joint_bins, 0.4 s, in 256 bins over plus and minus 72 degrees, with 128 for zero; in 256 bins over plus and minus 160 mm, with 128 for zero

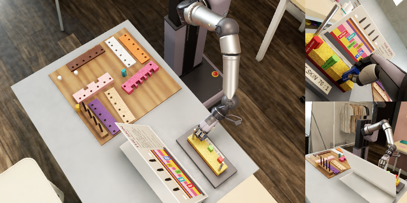R joints 124 0 -25 82 131 41 -66, 534 -434 107, 2 -26 -97, 1 -97 26, 13, tips 13 27 104, 18 53 105, 4 53 105, -10 48 102. Torso joints 740. Base. Camera 882 -912 1576, -37 24 -90, 58 81 -2

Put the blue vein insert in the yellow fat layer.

124 128 128 128 127 126 132 0 128 128 128 128 128 128 128 128 128 128 128 128 128 128 128 128
